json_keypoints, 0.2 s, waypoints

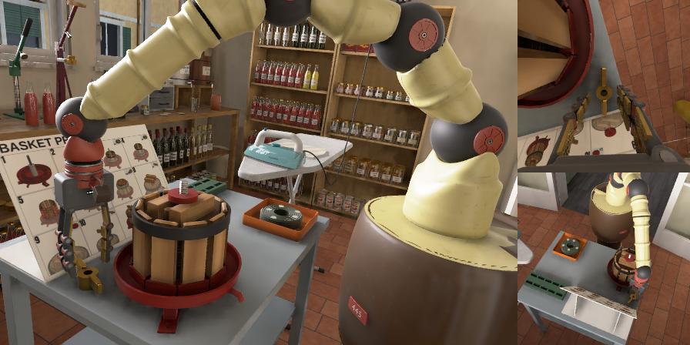R 722 -204 64, 0 0 -100, 88 47 0, 56. Base. Camera 644 467 460, -36 -89 -29, -93 34 11
{"arm": {"points": [722.1, -203.3, 183.8, 688.6, -221.6, 63.8, 756.0, -185.7, 63.8]}, "base": [0.0, 0.0, 0.000]}

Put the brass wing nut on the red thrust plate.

{"arm": {"points": [723.2, -202.3, 157.7, 689.7, -220.5, 37.7, 757.3, -184.9, 37.8]}, "base": [-0.1, -0.1, 0.000]}
